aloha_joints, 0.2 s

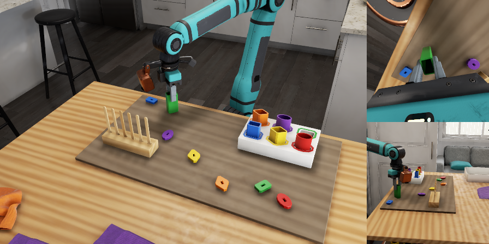R joints 10 -20 119 0 81 19, 444 -71 953, 0 0 -100, 49 87 0, 25. Camera 1287 686 1652, -62 -52 -59, -62 78 -4
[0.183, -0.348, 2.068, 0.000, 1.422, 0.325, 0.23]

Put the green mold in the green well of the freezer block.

[0.158, -0.356, 2.045, 0.000, 1.454, 0.368, 0.00]
